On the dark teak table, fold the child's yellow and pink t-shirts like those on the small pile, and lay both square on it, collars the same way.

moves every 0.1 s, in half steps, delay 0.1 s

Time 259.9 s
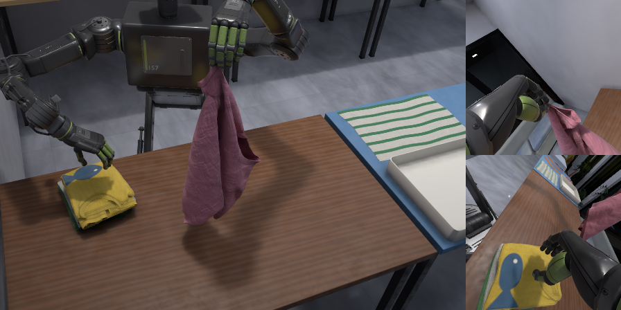C543 R415751508500600500599500517045t515517625i521577626m504577625r487578621l473579609e347712560 L502639476488587452522550584000t515457622i521443625m504445624r488448621l472446610e552667551

hold
hold
hold
hold
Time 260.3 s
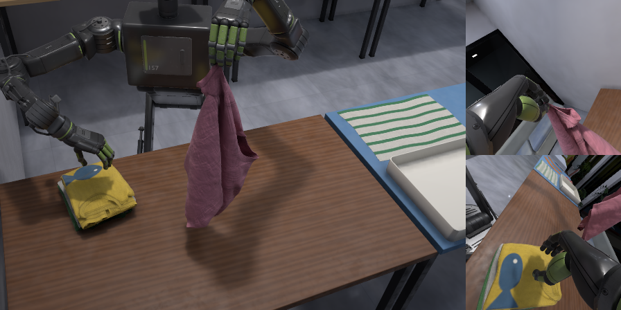C543 R415751508500600500599500517045t515517625i521577626m504577625r487578621l473579609e347712560 L502639476488587452522550584000t515457622i521443625m504445624r488448621l472446610e552667551

hold
hold
hold
hold
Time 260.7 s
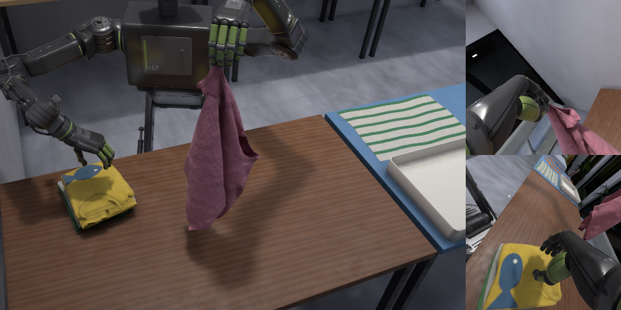C543 R415751508500600500599500517045t515517625i521577626m504577625r487578621l473579609e347712560 L502639476488587452522550584000t515457622i521443625m504445624r488448621l472446610e552667551

hold
hold
hold
hold
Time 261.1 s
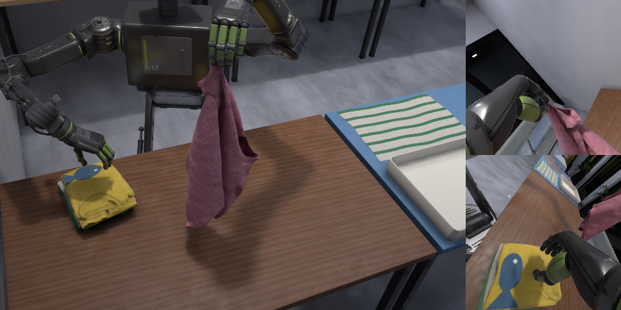C543 R415751508500600500599500517045t515517625i521577626m504577625r487578621l473579609e347712560 L502639476488587452522550584000t515457622i521443625m504445624r488448621l472446610e552667551

hold
hold
hold
hold
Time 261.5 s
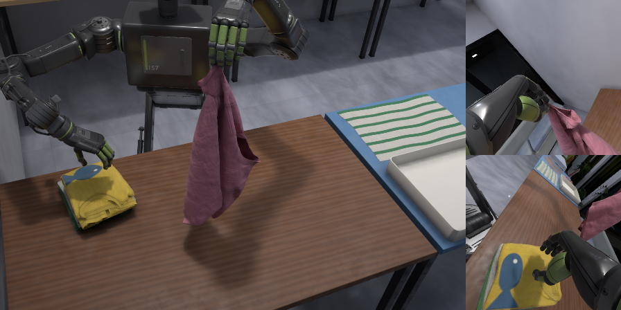C543 R415751508500600500599500517045t515517625i521577626m504577625r487578621l473579609e347712560 L502639476488587452522550584000t515457622i521443625m504445624r488448621l472446610e552667551

hold
hold
hold
hold
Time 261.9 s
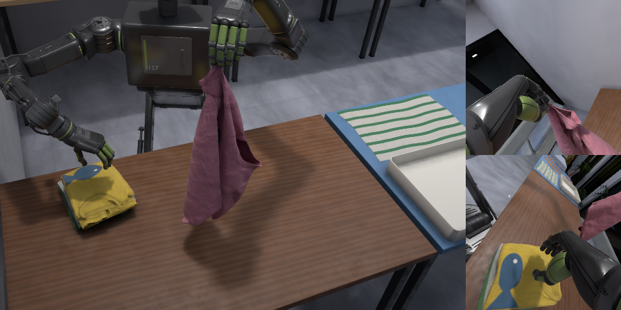C543 R415751508500600500599500517045t515517625i521577626m504577625r487578621l473579609e347712560 L502639476488587452522550584000t515457622i521443625m504445624r488448621l472446610e552667551

hold
hold
hold
hold
hold
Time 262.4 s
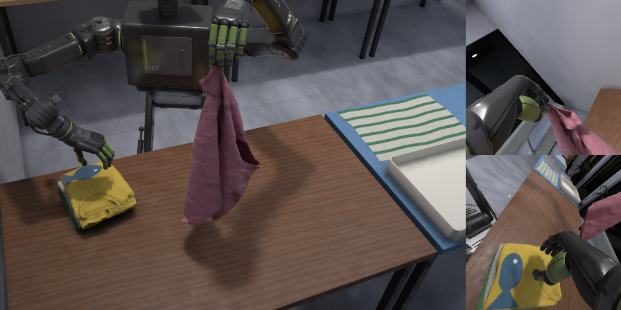C543 R415751508500600500599500517045t515517625i521577626m504577625r487578621l473579609e347712560 L502639476488587452522550584000t515457622i521443625m504445624r488448621l472446610e552667551

hold
hold
hold
hold
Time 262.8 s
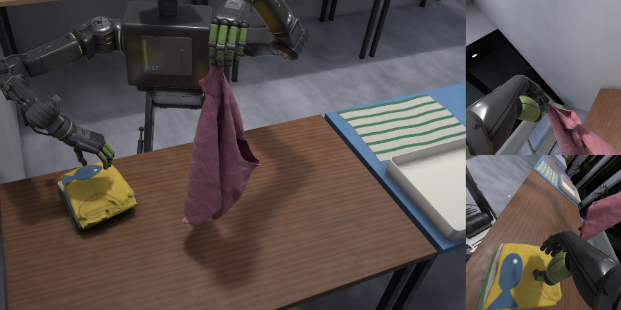C543 R415751508500600500599500517045t515517625i521577626m504577625r487578621l473579609e347712560 L502639476488587452522550584000t515457622i521443625m504445624r488448621l472446610e552667551

hold
hold
hold
hold
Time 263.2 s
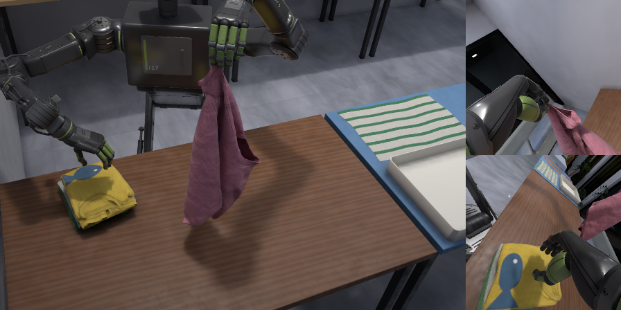C543 R415751508500600500599500517045t515517625i521577626m504577625r487578621l473579609e347712560 L502639476488587452522550584000t515457622i521443625m504445624r488448621l472446610e552667551

hold
hold
hold
hold
